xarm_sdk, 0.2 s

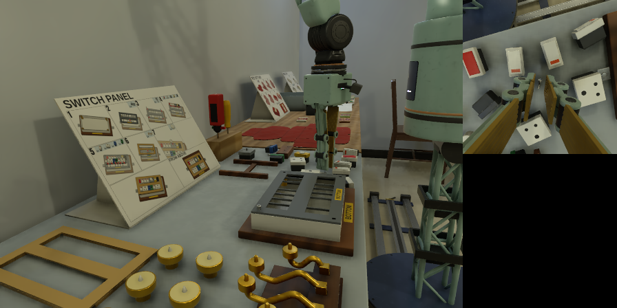R 368 284 43, 0 0 -100, 38 93 0, 18. Base. Camera 291 1153 304, 37 -89 -26, -93 -38 -5
arm.set_servo_cartesian([367.8, 283.7, 42.9, 179.8, -0.2, 157.7])
arm.set_gripper_position(87)
base.move(0.0, 0.0, 0.0)

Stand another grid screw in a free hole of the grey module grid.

arm.set_servo_cartesian([366.8, 283.9, 34.9, 179.8, -0.2, 158.7])
